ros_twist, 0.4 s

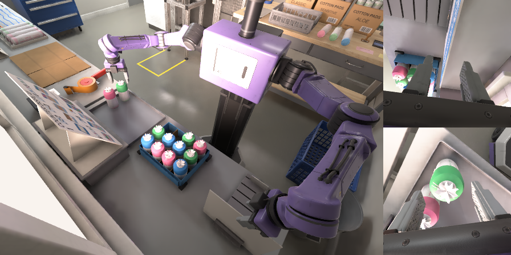R 344 -557 143, 0 0 -100, -66 75 0, 75. L 609 329 271, -2 -33 -95, 100 -6 0, 45. Base. Camera 829 268 808, -53 -35 -77, -59 81 5

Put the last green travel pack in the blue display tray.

right_twist: {linear: {x: 0.001, y: -0.002, z: -0.094}, angular: {x: 0.00, y: 0.00, z: 0.00}}
right_gripper: {position: 0.075}
left_twist: {linear: {x: 0.000, y: 0.000, z: 0.000}, angular: {x: 0.00, y: 0.00, z: 0.00}}
left_gripper: {position: 0.045}
cmd_vel: {linear: {x: 0.000, y: 0.000}, angular: {z: 0.000}}
